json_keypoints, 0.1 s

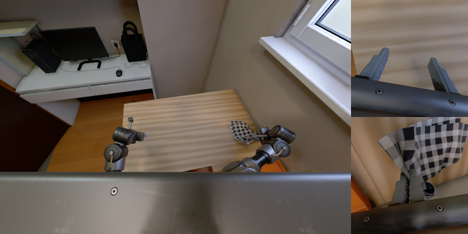R 400 -523 118, 26 -5 -96, 95 19 25, 4. L 419 233 146, 42 -3 -91, -17 -98 -5, 70. Base. Head 0 58. Camera 119 0 844, 53 0 -85, 0 -100 0
{"right": {"points": [368.8, -517.7, 233.5, 388.5, -525.6, 114.8, 411.3, -521.0, 120.7]}, "left": {"points": [369.2, 237.0, 254.9, 411.5, 189.2, 143.7, 427.3, 277.7, 148.1]}, "base": [0.0, 0.0, 0.000], "head": [0.000, 1.014]}

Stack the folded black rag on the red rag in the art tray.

{"right": {"points": [357.0, -520.7, 230.1, 374.1, -528.6, 111.0, 397.8, -523.8, 116.7]}, "left": {"points": [369.3, 237.0, 254.8, 411.6, 189.1, 143.7, 427.3, 277.7, 148.1]}}
